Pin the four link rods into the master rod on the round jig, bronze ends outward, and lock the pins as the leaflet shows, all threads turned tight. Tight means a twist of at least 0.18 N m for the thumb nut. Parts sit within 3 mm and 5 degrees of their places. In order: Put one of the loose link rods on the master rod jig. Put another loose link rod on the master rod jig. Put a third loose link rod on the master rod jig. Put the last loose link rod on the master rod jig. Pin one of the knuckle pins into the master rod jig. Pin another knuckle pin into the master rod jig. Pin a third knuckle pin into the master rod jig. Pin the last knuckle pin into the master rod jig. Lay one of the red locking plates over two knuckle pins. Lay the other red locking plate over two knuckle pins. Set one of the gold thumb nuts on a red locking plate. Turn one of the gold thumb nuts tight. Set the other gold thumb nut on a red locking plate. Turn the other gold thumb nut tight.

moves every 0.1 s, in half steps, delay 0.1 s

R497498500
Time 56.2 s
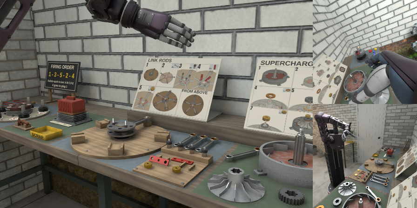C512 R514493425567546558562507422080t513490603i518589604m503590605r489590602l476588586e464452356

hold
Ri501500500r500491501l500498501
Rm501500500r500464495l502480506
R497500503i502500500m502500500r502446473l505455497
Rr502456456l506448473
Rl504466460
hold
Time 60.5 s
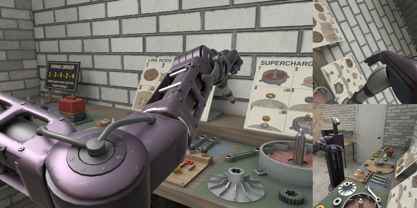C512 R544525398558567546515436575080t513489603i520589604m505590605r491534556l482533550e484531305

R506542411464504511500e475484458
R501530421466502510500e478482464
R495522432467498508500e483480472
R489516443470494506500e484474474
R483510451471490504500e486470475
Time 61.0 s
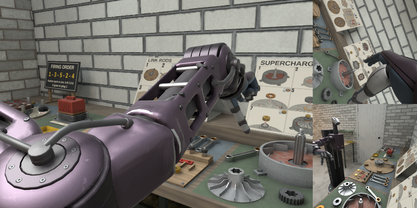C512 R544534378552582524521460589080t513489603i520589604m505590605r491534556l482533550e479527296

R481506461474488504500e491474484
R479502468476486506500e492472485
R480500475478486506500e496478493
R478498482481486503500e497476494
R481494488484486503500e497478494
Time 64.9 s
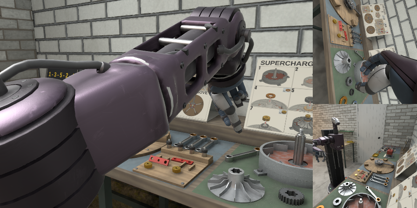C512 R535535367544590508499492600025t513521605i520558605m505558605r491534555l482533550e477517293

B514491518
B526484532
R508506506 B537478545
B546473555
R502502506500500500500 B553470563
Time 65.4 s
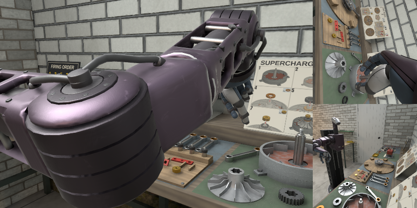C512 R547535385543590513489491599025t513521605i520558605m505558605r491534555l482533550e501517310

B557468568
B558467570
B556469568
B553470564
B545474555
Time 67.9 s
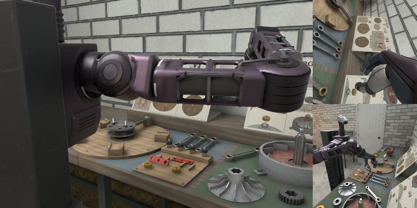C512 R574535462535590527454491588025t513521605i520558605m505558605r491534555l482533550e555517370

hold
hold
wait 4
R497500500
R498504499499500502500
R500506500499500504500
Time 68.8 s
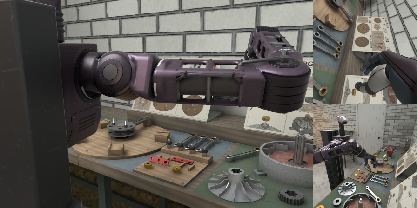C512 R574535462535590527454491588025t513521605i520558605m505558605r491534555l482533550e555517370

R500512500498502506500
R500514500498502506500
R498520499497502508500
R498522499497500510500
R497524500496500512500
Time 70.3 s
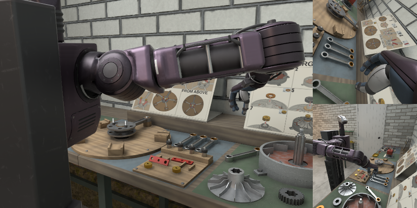C512 R569554467506599515455490589025t513521605i520558605m505558605r491534555l482533550e556500380

R480520522490492510500
R480516522488492508500
R482512519489494507500
R486506517489494504500
R492502514489494501500
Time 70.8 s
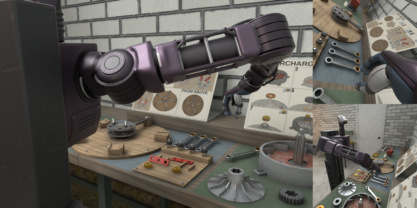C512 R565558471498600506450494587025t513521605i520558605m505558605r491534555l482533550e556497391

R497496510487496500500
R502494507488498498500
R508488503490500497500
R511486499488500496500
R517484495489502494500
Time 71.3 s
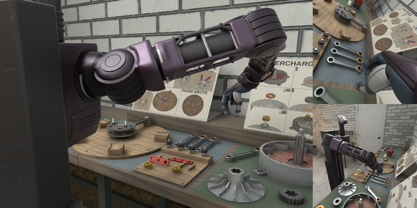C512 R566557473499600496449503586025t513521605i520558605m505558605r491534555l482533550e555493398

R519482492489504494500
R522478489492504494500
R523478487492504494500e529652470
R522478485493506492500e529614467
R538472474492512491500e523586467
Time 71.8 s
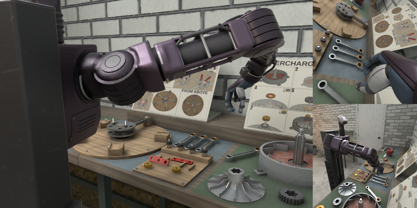C512 R567555472502599490447509584025t513521605i520558605m505558605r491534555l482533550e555494399

R556454465494518488500e510522472
R535474472496512492500e500494484
R513480490497504495500e495480496
R509486495498504496500e498486499
R507490495
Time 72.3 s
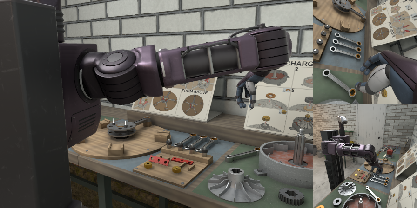C512 R576549467507599485456517588025t513521605i520558605m505558605r491534555l482533550e557502395

R504494495
R500496497498500499500
R498498499
hold
hold
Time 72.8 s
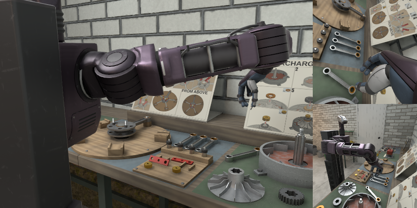C512 R577548466508598484457518589025t513521605i520558605m505558605r491534555l482533550e557501394

hold
hold
R496498499
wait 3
R500528500
R502558501502500501500e501504506
R502592501e500502513
R500606503e499504520
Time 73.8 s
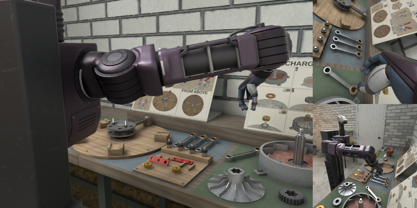C512 R577555466507599484457517588025t513521605i520558605m505558605r491534555l482533550e557502395

R499614502e500516526
R499610502
R497594500
R497572500
R498540499
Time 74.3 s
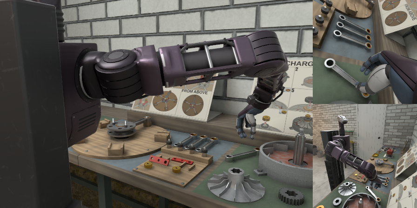C512 R578578467507599484457517588025t513521605i520558605m505558605r491534555l482533550e557506401

R498514499
hold
hold
hold
hold
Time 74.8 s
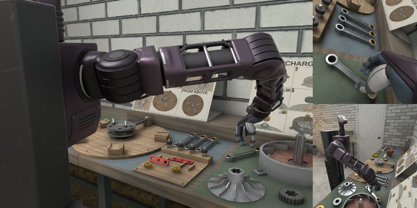C512 R578584466507599485457517589025t513521605i520558605m505558605r491534555l482533550e557506403

R496516502e494490521
R494532501e490486538
R496538499e489488543
R497524498500500497500e493492525
hold
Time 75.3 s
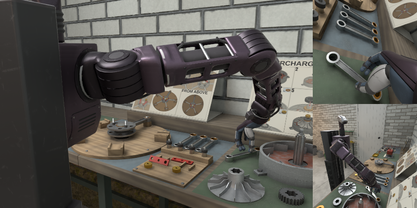C512 R577589467507599485457517589025t513521605i520558605m505558605r491534555l482533550e555504410

R497502498
hold
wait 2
R498500499
R498508499e500512500
R498514499e500518500
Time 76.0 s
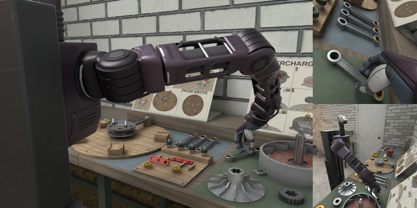C512 R577590466508599485457517589025t513521605i520558605m505558605r491534555l482533550e555504410

R497512500e500516500
hold
hold
Rt500503500i500498500m500497500
Rt500506500i500495500m500495500
Rm500495500
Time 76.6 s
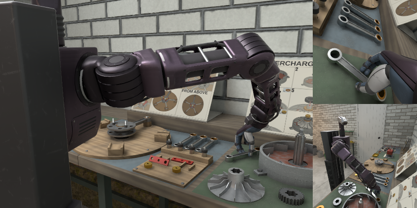C512 R577592467508599485457517589022t513522605i520557605m505557605r491534555l482533550e555506410

Rt500505500i500495500m500494500
Rt500505500i500495500m500495500
Rt500500499i500495500m500494500
Rt500503499i500499500m500498499
Rt501511496i499497498m500496497r500500499l500500499
Rt502519494i499495497m500494496r500500497l500500498
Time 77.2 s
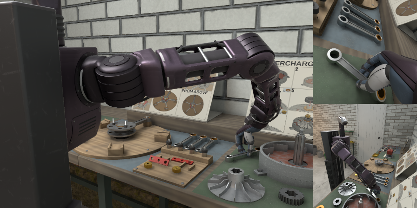C512 R577592467508599485457517589013t513525605i520551606m505550606r491534555l482533550e555506410

Rt502521493i499493497m499492496
Rt502518494l501500498
Ri499492498r500500498l501500498
Rt501517494r500500498
R498476499r500500498l500500498
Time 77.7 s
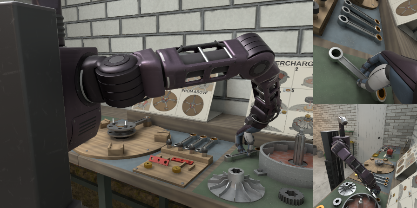C512 R577592466508599485457517589010t513528604i520551605m505551605r492534551l483533547e555506410

R498446499e503480474
R496408499i498491497m500491496r500500498l500500498e503468454
R491382495503500500500e502460440
R481378485511500493500e502460414
R468390472520500485500r500501498l500501499e502480384
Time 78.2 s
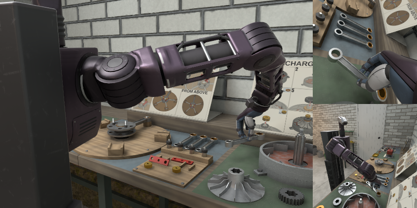C512 R577572466509599487457516589010t513528604i520551605m505551605r492534549l482533545e555498399

R462414467525498481500e501506376
R464442471521498483500
R470466476517498488500
R474480482514498488500e499546438
R473482486514498488500r500501499l500501499e497544446
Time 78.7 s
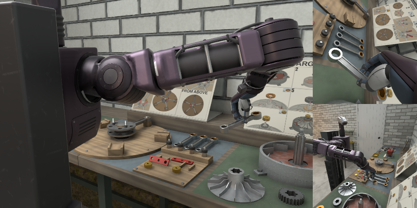C512 R570560460522598504457506590010t513528604i519551605m505551605r492534548l482534544e555503375

R473480486514498488500e493528454
R454472484522502485500e477464449
R434462481532508482500
R416466487533516488500e457400458
R412476504527520498500e482468478
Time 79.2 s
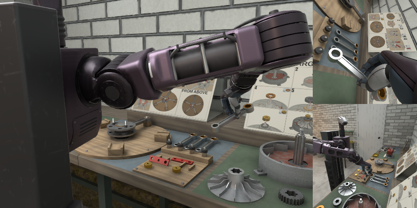C512 R561554457533592520460495592010t513528604i519551605m505551605r492535547l482535543e551498366

R418488526522524507500e512546492
R424494547517530514500e534602515
R423500561514536521500
R420502572510542526500
R419504576509544530500e524676627
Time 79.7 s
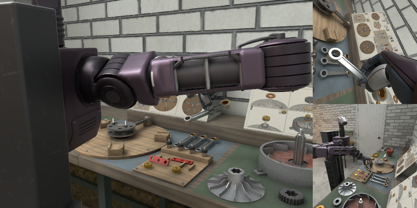C512 R540553467529592525488477597010t513528604i519551605m505551605r492535547l482535543e556517372

R429504566506540528500e505638629
R441504555505532522500e493582612
R447504545503526518500e493532592
R449502539503524515500e502474578
R454502532502522514500e507430565
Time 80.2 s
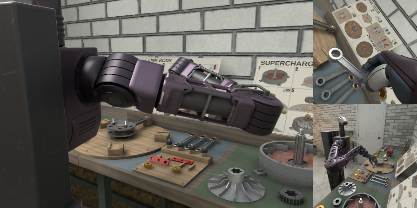C512 R525554480518596523518474595010t513528604i519551605m505551605r492535547l482535543e556535398

R459502526501522511500e507402559
R461502520500520513500e501392557
R462502519498522512500
R452502518497526513500e472372577
R445506518494532513500e448354594
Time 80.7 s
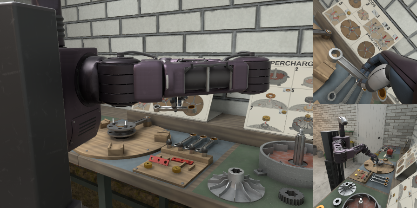C512 R517555485513597521536476590010t513528604i519551605m505551605r492535547l482535543e556517410

R440502514493540512500t500516494r499501500e419340605
R433504508488546511500e397368607
R428504501486548512500e385390600
R425506494483550509500e382416587
R426506487480548509500e387440571
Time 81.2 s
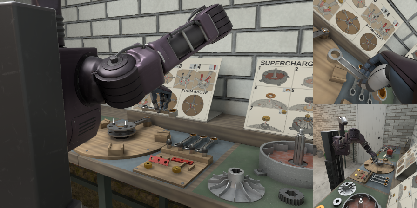C512 R500557487508599508569489572010t512528604i519551605m505551605r491536547l482535543e532483438

R425506482480548509500e389452560
R425506479480546509500e393458548
R427508480478546508500e395466539
R426508477477546510500e397474530
R428508478477546510500e404482524
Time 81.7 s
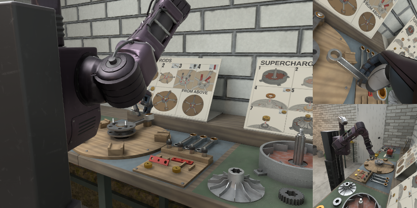C512 R484559483501600491590503544010t512528604i519551605m505551605r491536547l482535543e511474448

R426508477477546510500e416494522
R428508478477546510500e444518529
R432508479478544508500e465530531
R444506481482538506500e473528524
R460504486486526504500e474514513
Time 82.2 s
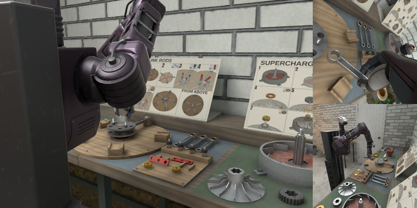C512 R466562477486596474599515504010t512528604i519551605m505551605r491536547l482535543e492476455

R476500491492514504500
hold
hold
hold
hold
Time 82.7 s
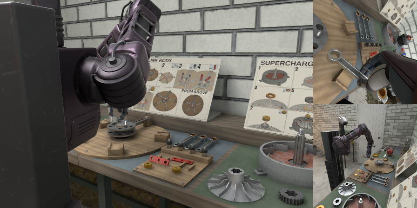C512 R463562476483594472599517497010t512528604i519551605m505551605r491536547l482535543e490477456

hold
R500500497
R501500498
hold
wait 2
Rt502516494i499490496 E501500
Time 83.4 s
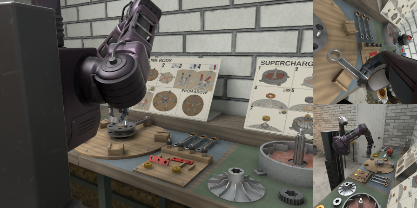C512 R464562476483594472599517497010t512528604i519551605m505551605r491536547l482535543e491477456

E514500
E541500
E573500
E594500
E594500
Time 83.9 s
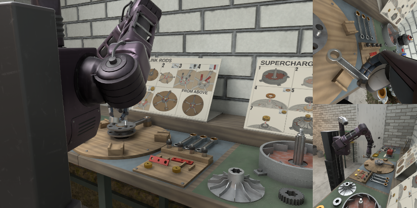C512 R464562476483594472599517497010t512528604i520550605m505551605r491536547l482535543e491477456

E571500
hold
hold
hold
hold
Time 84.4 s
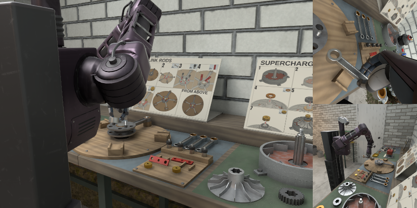C512 R464562476483594472599517497010t512528604i520550605m505551605r491536547l482535543e491477456

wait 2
R498498496
R501498482502502499500e510498498
R503500472e518500496
R501518488e512516508
R497538517e497538523
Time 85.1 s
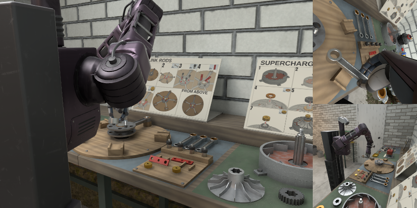C512 R464563473483595473599517497010t512528604i520550605m505551605r491536547l482535543e493477456

R494552525e496552530
R496554515e501552526
R499550503500500500500e507548521
R499544498e506542517
R497528497e505528511
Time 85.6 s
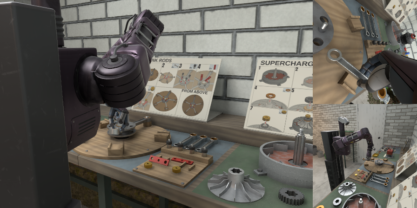C512 R464575477483595472599517497010t512528604i520550605m505551605r491536547l482535543e493489462

hold
hold
hold
R498498501500500491500e474492501
R498498505500500485500e452488502
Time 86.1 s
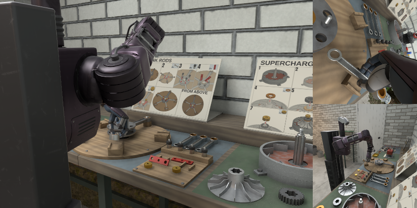C512 R463577476483595472599517497010t512528604i520550605m505551605r491536547l482535543e492490463

R497498508500500485500t503516494
R497498508
R499498507e489498500
R499498507e491496500
R498496505m500492497
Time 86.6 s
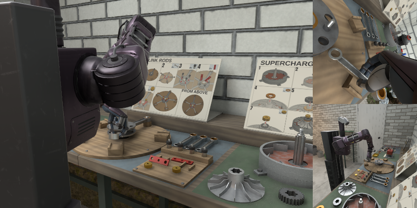C512 R464577478491596472600509497010t513528604i520551605m505551605r491536547l482535543e486490463

R499494503
R500494500503500501500
R499496498506500499500
R498502496513500501500e511500500
R498508496518500501500e518508501
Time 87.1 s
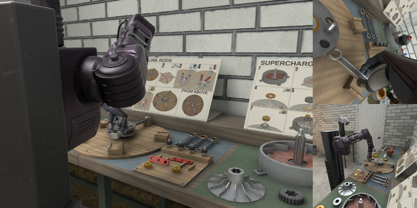C512 R464577479490596474600509497010t513528604i520551605m506551605r491536547l482535543e486488463

R498514496522500501500e523514503
R499516498524500500500e520518504
R497518499524500500500e522520505
R498518501522500501500e516522506
R498512501515500500500e511516504
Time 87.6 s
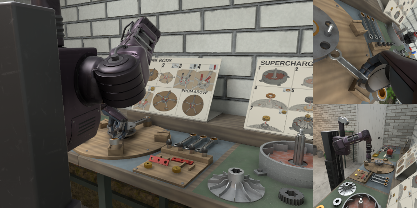C512 R464580479490599491599510498010t513528604i520551605m506551605r491536547l482535543e490492463

Re503506501
hold
hold
hold
R499500507504496498500
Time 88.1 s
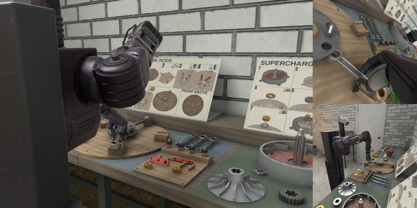C512 R463582480490599497600510499010t513528604i520551605m506551606r491536547l482535543e492494464

R499504518505494498500e502512504
R498504525505494498500e502516505
R497502523
R498498514
hold
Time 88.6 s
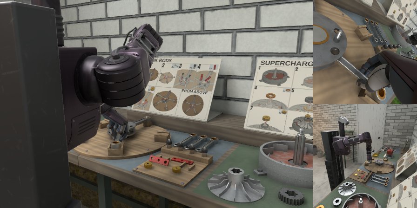C512 R463583485491600499600509503010t513528604i520551605m506551606r491536547l482535543e491496465

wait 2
R499498498t500508498i499495498m500496498
Rt499500500i500499500m500499500
Rt500498500i500502500m500502500
Rt500496500i500504500m500504500
R499500498t500492500i500510500m500511500r500500501l500500501
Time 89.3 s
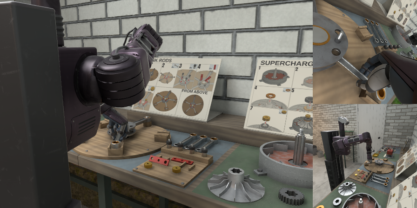C512 R463583485491600500600509503014t513525605i520552605m506552606r491536547l482535543e491496465

Rt500492500i500508500m500509500r501497503l500500503
Rt500495500m500506500r500499504l500499503
Rm500501499r500499503l501498505
Rr500501504
Rl500499502
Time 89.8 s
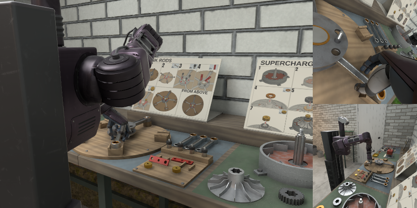C512 R463583485491600500600509503030t513518605i520560605m506561605r491534551l482534547e492496465

Rr500500503l500500501
Rl500500501
R500484500
R500458500500498500500r500499501e501462487
R519444513505488498500l501500501e515450480
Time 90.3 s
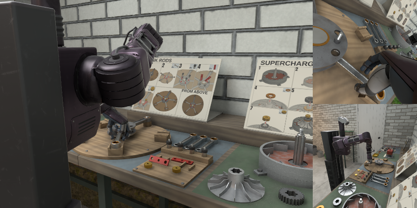C512 R464580485491600500600509503030t513518605i520560605m506561605r492534555l482533549e492494464

R550450534515470493500e534450474
R580472556522454490500e547460472
R599488570527444486500e563476474
R599498580528436483500e573500478
R592502593526430480500e596534479
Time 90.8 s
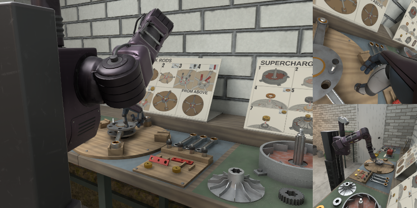C512 R482573498497599514592497538030t513518605i520560605m506561605r492534555l482533550e504486458

R587506592522424475500e600546475
R588506583520422471500e607554465
R599504559516418467500e622558443
R609504528510418465500e639564414
R617504496504420465500e638562388
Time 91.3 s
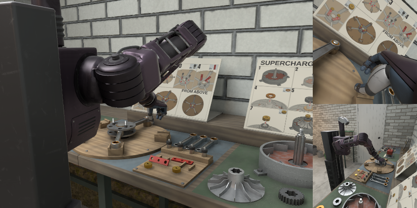C512 R504574516506596528548473584030t513518605i520561605m506561605r492534555l482533550e530498447

R616504470500420465500e627558367
R610504453494418463500e605544359
R602502439493418464500e575524370
R578500443491432471500e542494407
R549500458494454481500e519484445
